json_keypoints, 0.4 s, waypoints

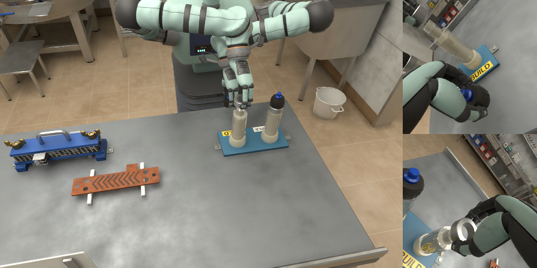R 547 2 194, -1 -3 -100, 100 1 -1, 37, tips 14 14 104, 18 63 105, 3 64 106. L 409 1 78, 0 0 -100, -99 -16 0, 34, tips 12 -14 105, 18 -62 105, 4 -61 105. Base. Camera 1145 -211 711, -68 10 -72, 17 99 -1
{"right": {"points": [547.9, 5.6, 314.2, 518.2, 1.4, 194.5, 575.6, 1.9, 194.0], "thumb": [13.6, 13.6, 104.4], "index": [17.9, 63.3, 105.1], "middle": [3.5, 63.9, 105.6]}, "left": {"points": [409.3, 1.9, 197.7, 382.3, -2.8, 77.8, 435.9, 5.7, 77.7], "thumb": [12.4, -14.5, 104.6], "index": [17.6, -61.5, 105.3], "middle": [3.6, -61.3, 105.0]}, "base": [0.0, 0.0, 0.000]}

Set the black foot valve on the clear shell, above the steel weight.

{"right": {"points": [548.0, 6.9, 289.7, 525.6, 2.1, 170.0, 568.4, 2.5, 169.6], "thumb": [15.4, 33.7, 100.4], "index": [17.3, 51.2, 102.8], "middle": [3.2, 56.4, 103.4]}, "left": {"points": [409.1, 3.0, 197.9, 389.7, -0.6, 78.0, 428.0, 5.5, 77.9], "thumb": [13.3, -29.3, 102.3], "index": [17.0, -53.2, 103.3], "middle": [3.3, -55.1, 103.2]}, "base": [0.0, -0.1, 0.000]}
